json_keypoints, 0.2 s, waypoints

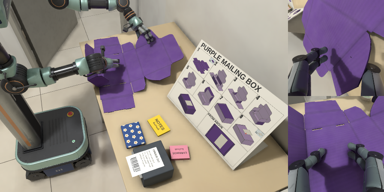R 469 -81 822, 31 67 -67, 94 -33 11, 54, tips 0 -36 146, 12 35 147, -12 36 146. L 698 -14 865, 39 -66 -65, -17 64 -75, 42, tips 0 31 146, 12 -28 147, -12 -28 147. Base. Camera 384 -1003 1623, 18 62 -76, 96 -29 -1
{"right": {"points": [431.6, -161.7, 902.9, 434.2, -69.2, 817.9, 503.8, -93.5, 826.0], "thumb": [0.0, -35.5, 145.5], "index": [11.5, 35.5, 146.8], "middle": [-11.5, 36.1, 146.3]}, "left": {"points": [651.3, 64.8, 943.1, 692.7, 5.7, 842.4, 703.2, -33.7, 888.6], "thumb": [0.0, 31.0, 146.1], "index": [11.5, -27.6, 146.6], "middle": [-11.5, -27.8, 146.6]}, "base": [0.0, 0.0, 0.000]}

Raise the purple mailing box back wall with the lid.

{"right": {"points": [430.2, -159.4, 892.9, 432.7, -68.0, 806.2, 505.1, -93.4, 815.9], "thumb": [0.0, -38.6, 146.5], "index": [11.5, 35.2, 146.8], "middle": [-11.5, 36.2, 146.5]}, "left": {"points": [646.1, 62.6, 945.7, 690.7, -2.4, 852.2, 692.2, -34.0, 886.6], "thumb": [0.0, 26.0, 145.1], "index": [11.5, -27.9, 146.7], "middle": [-11.5, -27.6, 146.8]}, "base": [-0.1, -0.1, 0.000]}
